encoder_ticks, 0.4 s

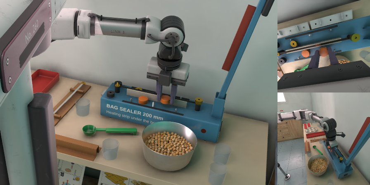R joints -2 91 91 91 -83 -87 -74, 673 -388 105, 14 -4 -99, -26 -96 0, 29. Torso joints 606. Base. Camera -300 -310 710, 85 0 -52, 4 -100 7
2022,3080,3080,3089,1109,1057,1205,29,606,0,0,2048

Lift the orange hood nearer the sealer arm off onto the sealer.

2023,3067,3101,3087,1121,1078,1200,0,606,0,0,2048
